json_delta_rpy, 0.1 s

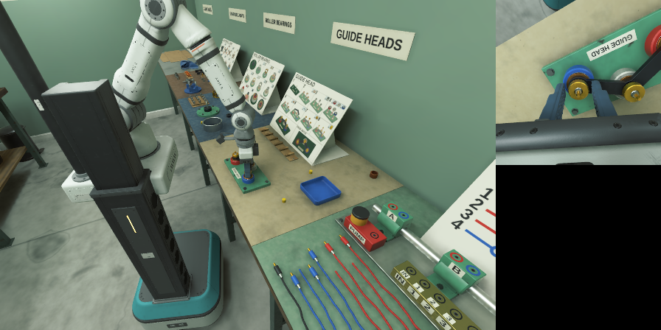R -67 -424 64, 0 0 -100, 100 -5 0, 37. Base. Camera -805 -400 637, 80 -3 -59, -8 -99 -6

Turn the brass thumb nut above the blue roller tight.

{"arm": {"grip": 0.38}}
